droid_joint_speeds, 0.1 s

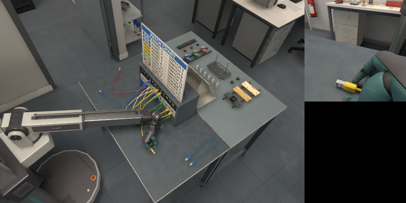R joints 37 79 325 -42 -104 167, 545 -571 14, -13 -55 -83, -97 22 0, 9, tips 16 28 122, 15 68 123, 7 36 87, -9 31 79, -19 32 71. Torso joints 704. Base. Camera 78 -990 1400, 44 40 -80, 67 -74 0

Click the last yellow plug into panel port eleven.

[0.00, 0.00, 0.000, 0.00, 0.00, 0.00, 0.95, 0.000, 0.000, 0.000, 0.000, 0.000, 0.000, 0.000, 0.000, 0.000, 0.000, 0.000, 0.000, 0.000, 0.000, 0.000, 0.000, 0.000, 0.000, 0.00]
